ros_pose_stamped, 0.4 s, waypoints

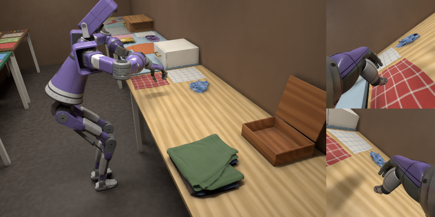R 490 -211 153, 17 2 -99, 98 13 17, 40, tips 15 19 124, 21 74 126, 4 74 126, -12 75 122. L 487 126 137, 37 -4 -93, -92 12 -38, 40, tips 15 -19 124, 21 -75 125, 4 -75 125, -13 -75 121. Base. Camera -30 -1731 820, 29 82 -49, 93 -36 -5
right_pose: {position: {x: 0.4905, y: -0.2110, z: 0.1528}, orientation: {x: 0.656, y: 0.750, z: 0.064, w: 0.056}}
right_gripper: {position: 0.0397}
right_thumb: {thumb_x: 0.0149, thumb_y: 0.0192, thumb_z: 0.1245}
right_index: {index_x: 0.0210, index_y: 0.0739, index_z: 0.1256}
right_middle: {middle_x: 0.0039, middle_y: 0.0740, middle_z: 0.1256}
right_ring: {ring_x: -0.0125, ring_y: 0.0748, ring_z: 0.1219}
left_pose: {position: {x: 0.4873, y: 0.1259, z: 0.1366}, orientation: {x: -0.649, y: 0.736, z: -0.143, w: 0.128}}
left_gripper: {position: 0.0405}
left_thumb: {thumb_x: 0.0152, thumb_y: -0.0191, thumb_z: 0.1240}
left_index: {index_x: 0.0207, index_y: -0.0747, index_z: 0.1253}
left_middle: {middle_x: 0.0040, middle_y: -0.0746, middle_z: 0.1250}
left_ring: {ring_x: -0.0127, ring_y: -0.0753, ring_z: 0.1213}
base: {forward: 0.0000, left: 0.0000, turn_left: 0.000}

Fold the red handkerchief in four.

right_pose: {position: {x: 0.4906, y: -0.2103, z: 0.1528}, orientation: {x: 0.656, y: 0.750, z: 0.063, w: 0.056}}
right_thumb: {thumb_x: 0.0150, thumb_y: 0.0190, thumb_z: 0.1245}
right_index: {index_x: 0.0210, index_y: 0.0734, index_z: 0.1256}
right_middle: {middle_x: 0.0039, middle_y: 0.0736, middle_z: 0.1255}
right_ring: {ring_x: -0.0124, ring_y: 0.0740, ring_z: 0.1218}
left_pose: {position: {x: 0.4875, y: 0.1266, z: 0.1364}, orientation: {x: -0.649, y: 0.736, z: -0.143, w: 0.127}}
left_gripper: {position: 0.0409}
left_thumb: {thumb_x: 0.0154, thumb_y: -0.0192, thumb_z: 0.1241}
left_index: {index_x: 0.0207, index_y: -0.0753, index_z: 0.1257}
left_ring: {ring_x: -0.0119, ring_y: -0.0761, ring_z: 0.1216}
base: {forward: 0.0114, left: 0.0459, turn_left: -0.018}
